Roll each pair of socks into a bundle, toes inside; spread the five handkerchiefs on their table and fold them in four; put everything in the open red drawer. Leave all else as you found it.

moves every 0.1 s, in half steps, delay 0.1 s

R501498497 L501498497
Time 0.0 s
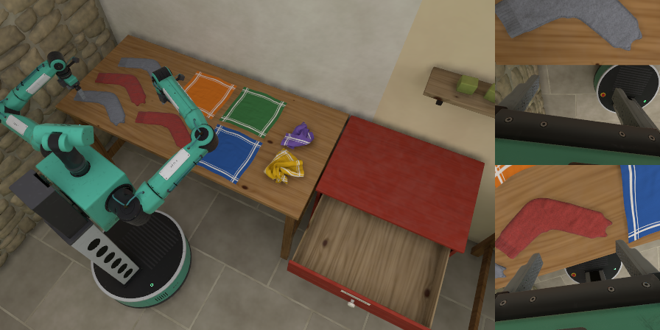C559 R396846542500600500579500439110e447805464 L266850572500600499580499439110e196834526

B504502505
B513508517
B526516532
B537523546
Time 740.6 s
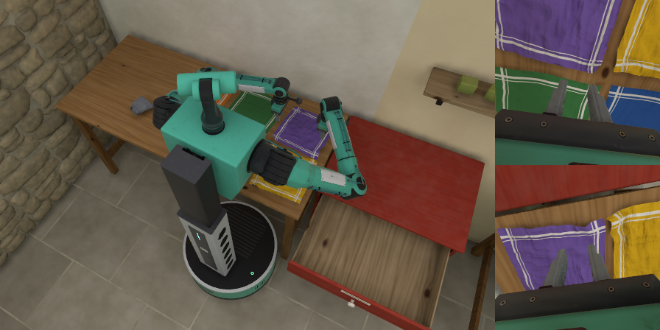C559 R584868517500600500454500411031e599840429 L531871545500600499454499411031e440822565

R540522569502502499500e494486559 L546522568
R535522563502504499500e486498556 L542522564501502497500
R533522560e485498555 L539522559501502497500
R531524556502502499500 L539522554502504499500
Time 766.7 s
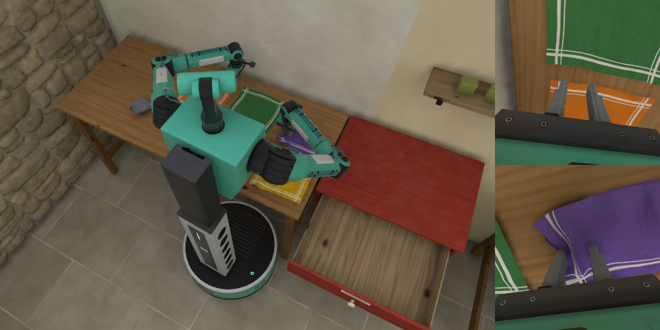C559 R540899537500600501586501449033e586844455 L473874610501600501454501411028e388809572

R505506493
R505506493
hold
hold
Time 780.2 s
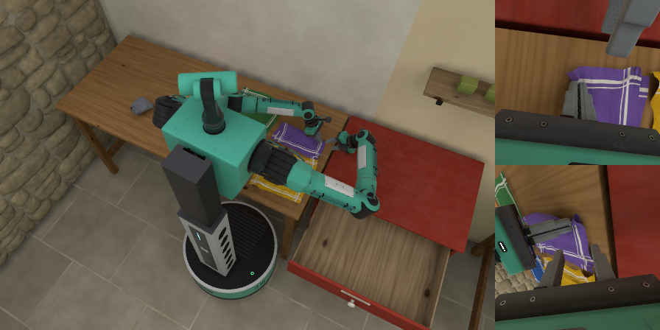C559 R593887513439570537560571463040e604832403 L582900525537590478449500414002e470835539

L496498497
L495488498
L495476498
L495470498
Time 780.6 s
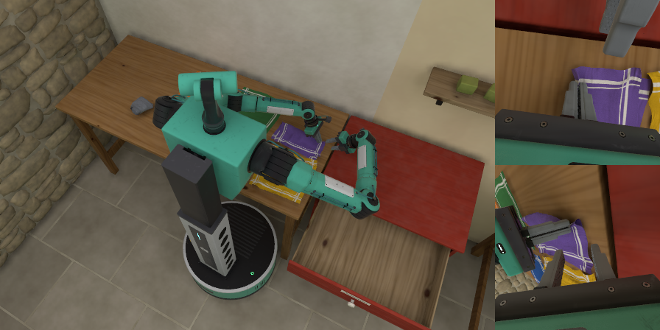C559 R593887513439570537560571463040e604832403 L582899525536591478448500414002e470835540

L495470498
L494470501
L496470500
L495470498
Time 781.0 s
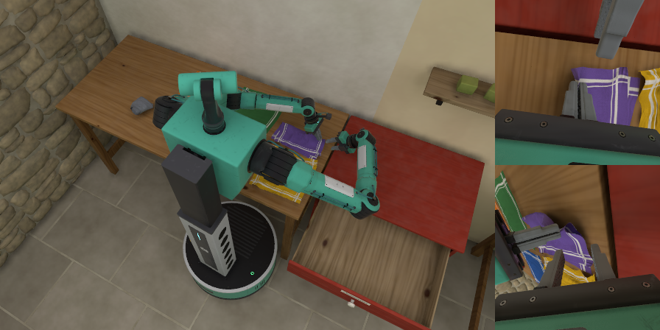C559 R593887513439570537560571463040e604832403 L581893525536591479449500414002e469833543

L494472496
L495482498
hold
hold
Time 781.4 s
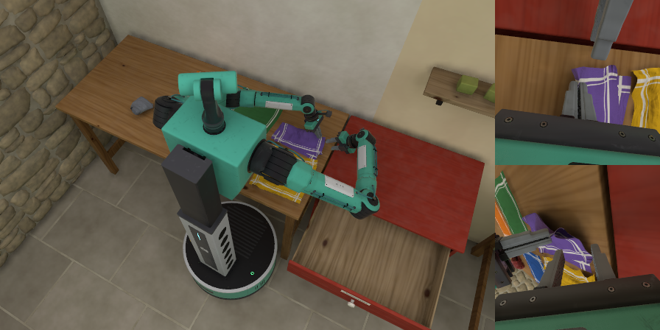C559 R593887513439570537560571463040e604832403 L581888525536591478448500414002e468831544

hold
R494502501507500496500 L498494501
R489506501514500493500 L499492503
R487508502519500493500 L499490503
R487508502519500493503 L498490501
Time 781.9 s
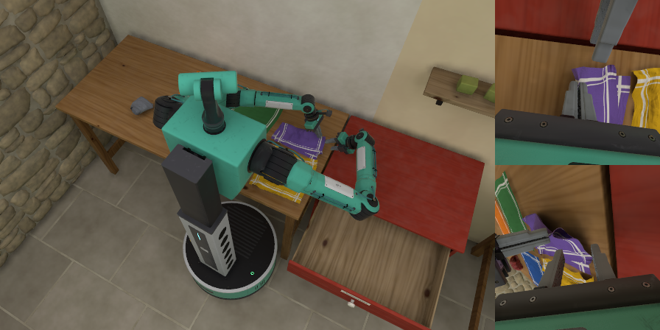C559 R592888513440570539561571466040e604833401 L581888525536591478449500414002e468831544

R488508504517500494500 L498492501
R488506504516498492500 L498492501
R487508502518498491500 L498490501
R489508501519500493500 L498490501
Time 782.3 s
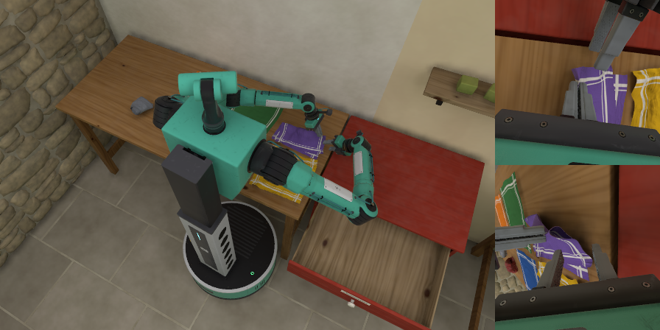C559 R590890514444567549566571477043e602834397 L581886526536591478449500414002e468830545

R489506501517500494500 L498494501
R487506502515500494500
R492502502509500495500
R496500500504500498500
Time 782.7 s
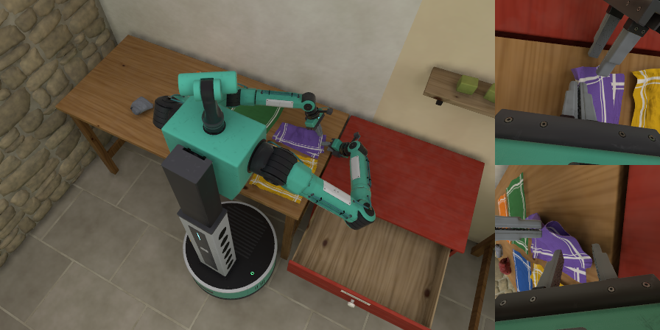C559 R588892514447564556569570485043e599837393 L582885526536591478449500414002e468830545

hold
hold
R497496504 L499498503
R495498507 L502498508
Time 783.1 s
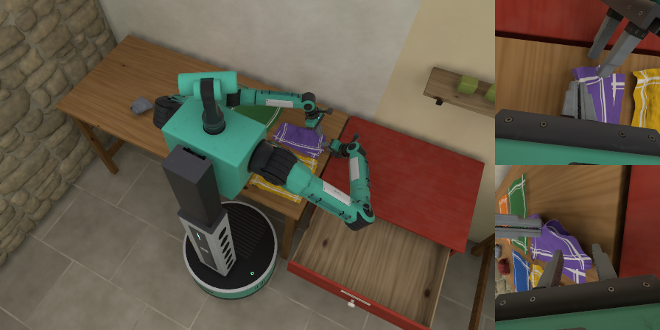C559 R588892514448563558570570487043e599837393 L582885526536591478449500414002e468830545

R493498508 L505498511
R494498510 L505498511
R496498509 L505496509
R493498508 L503496510
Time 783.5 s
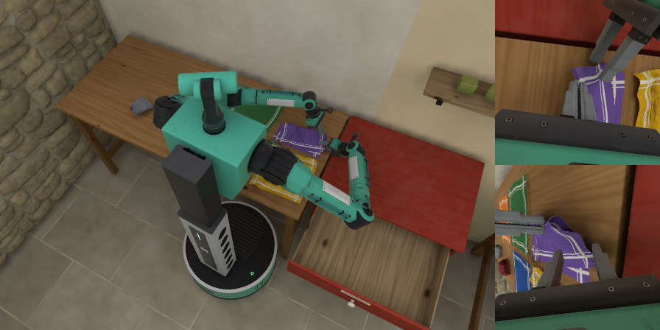C559 R587892516448563558570570487043e599838394 L583886528536591478449500414002e470829544

R485496510
R479496511 L498498501
R476498510
R476498510
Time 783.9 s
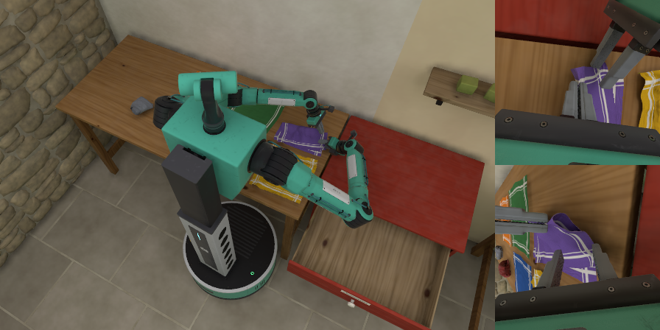C559 R585892518448563558570570487043e598839396 L584885530536591478448500414002e470829544

R476498510
R475498508
R479498499
R484496490
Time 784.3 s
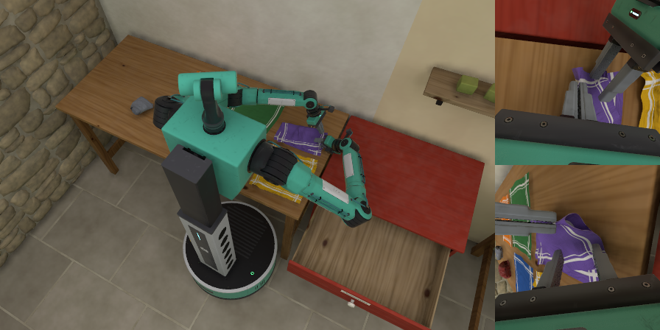C559 R580892521448563558570570487043e598840397 L584886530536591478449500414002e470829544

R486498487
R488498486
R488498486e504490491
R486498487
